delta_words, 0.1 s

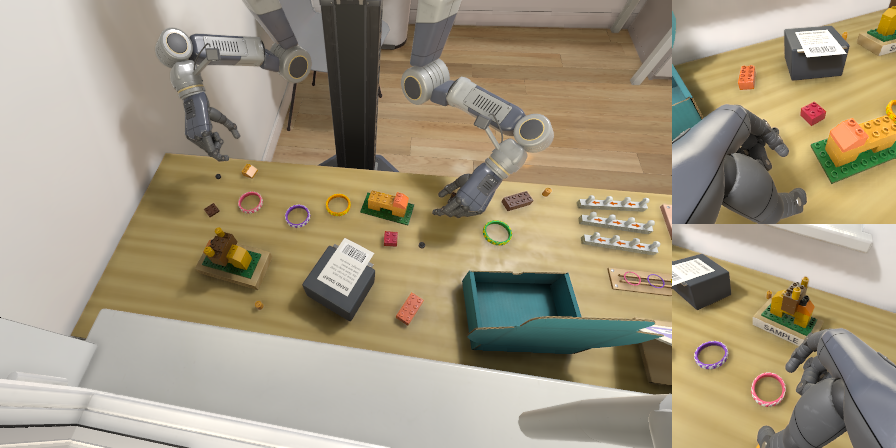R -300 612 576, 44 89 -7, -16 0 -99, 41, tips 15 7 121, 15 82 117, 7 44 75, -10 40 66, -22 39 60. L 202 701 450, -53 82 22, 39 1 92, 23, tips 16 -20 124, 15 -74 126, 6 -43 74, -10 -40 66, -21 -39 59. Base. Camera 1521, -6 87 50, 100 7 0

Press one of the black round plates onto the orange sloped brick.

R left 24 down 27 away 7 tipaway 1 ccw 6 tipleft 7 close 13t501509486i501491491m500500500r500500500l500500500 L right 0 close 1t500500500i500500500m500500500r500500500l500500500 B500500500
